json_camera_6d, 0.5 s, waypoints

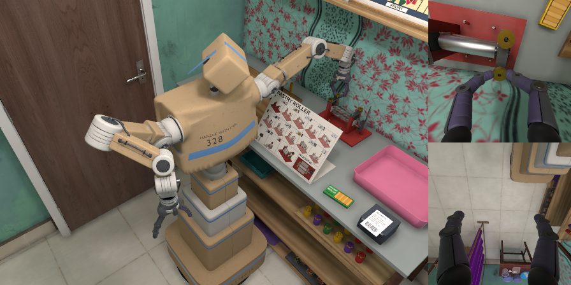R -150 298 1303, 1 72 69, 80 -42 42, 126, tips 0 -74 146, 0 74 147. L 681 -265 1965, 5 74 68, -74 -43 52, 19, tips 0 18 145, 0 -17 146. Base. Camera 1345, -2 -72 -69
{"right": {"position": [-0.150, 0.298, 1.303], "rotation": [-0.597, -0.551, 0.583, 0.802, -0.423, 0.422], "gripper": 0.126, "thumb": [0.000, -0.074, 0.146], "index": [0.000, 0.074, 0.147]}, "left": {"position": [0.681, -0.265, 1.965], "rotation": [-0.675, 0.524, -0.520, -0.736, -0.430, 0.522], "gripper": 0.019, "thumb": [0.000, 0.018, 0.145], "index": [0.000, -0.017, 0.146]}, "base": [0.000, 0.000, 0.000]}

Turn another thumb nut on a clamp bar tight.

{"right": {"position": [-0.150, 0.298, 1.303], "rotation": [-0.597, -0.551, 0.583, 0.802, -0.423, 0.422], "gripper": 0.126, "thumb": [0.000, -0.074, 0.146], "index": [0.000, 0.074, 0.147]}, "left": {"position": [0.680, -0.265, 1.964], "rotation": [-0.968, -0.161, 0.192, 0.251, -0.640, 0.726], "gripper": 0.004, "thumb": [0.000, -0.002, 0.136], "index": [0.000, 0.012, 0.132]}, "base": [0.000, 0.000, 0.000]}
